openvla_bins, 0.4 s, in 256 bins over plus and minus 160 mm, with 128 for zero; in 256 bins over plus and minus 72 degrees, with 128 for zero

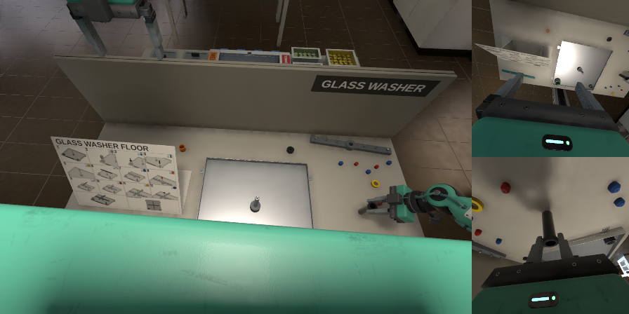R 486 178 775, -47 29 83, -32 82 -47, 31. L -212 -214 433, 0 50 87, 100 7 -4, 110. Base. Head 4 60. Camera 852, 0 -50 -87

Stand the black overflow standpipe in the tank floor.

83 141 85 128 124 121 49 128 128 128 128 128 128 255 128 128 128 128 128
